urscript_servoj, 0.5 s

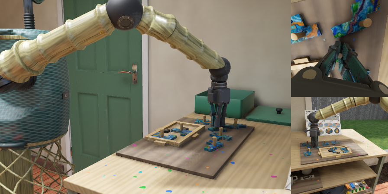R joints 116 7 47 75 -51 -63 6, 862 54 45, 1 0 -100, 68 -73 0, 8. Torso joints 569. Base. Camera 793 -1139 370, -20 96 -18, 98 20 -1
servoj([2.0255, 0.1174, 0.8123, 1.3166, -0.8862, -1.0951, 0.0965])
rq_move(237)
set_torso([0.569])
set_base([0.000, 0.000, 0.0000])

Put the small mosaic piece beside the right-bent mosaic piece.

servoj([2.0574, 0.1346, 0.8415, 1.3253, -0.8847, -1.1384, 0.0992])
rq_move(255)
set_base([0.000, 0.000, -0.0001])
